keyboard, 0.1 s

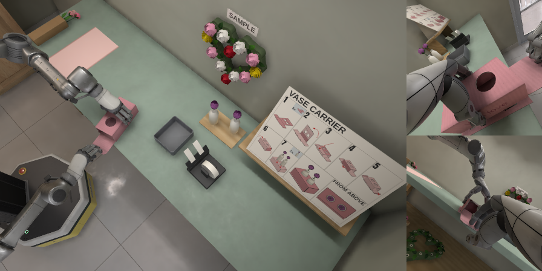R -481 1124 410, 32 75 58, 36 -66 65, 22, tips 15 31 134, 25 70 135, 6 70 136, -11 71 131. L -387 1085 571, 5 100 -2, -88 5 48, 88, tips 10 2 134, 25 -103 135, 7 -103 135, -11 -103 131. Base. Camera 1930, 0 91 40, 100 0 0

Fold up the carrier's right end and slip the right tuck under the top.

R> d3 w5 L> x15
